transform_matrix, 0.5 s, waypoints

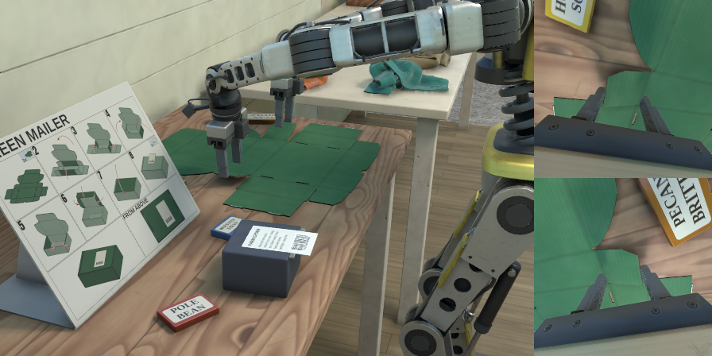R 568 -174 42, 1 12 -99, 0 -99 -12, 60. L 569 162 41, 0 -12 -99, -1 -99 12, 60. Base. Camera -26 1405 612, 35 -85 -40, -93 -38 0
right matrix: 1.000 -0.002 0.007 0.568 -0.003 -0.993 0.120 -0.174 0.007 -0.120 -0.993 0.042; gripper: 0.060
left matrix: 1.000 -0.006 -0.002 0.569 -0.007 -0.993 -0.118 0.162 -0.001 0.118 -0.993 0.041; gripper: 0.060
base: 0.000 0.000 0.000

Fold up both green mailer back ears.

right matrix: 1.000 -0.003 0.008 0.568 -0.004 -0.992 0.123 -0.182 0.007 -0.123 -0.992 0.037
left matrix: 1.000 -0.005 -0.001 0.568 -0.005 -0.993 -0.122 0.169 -0.001 0.122 -0.993 0.036
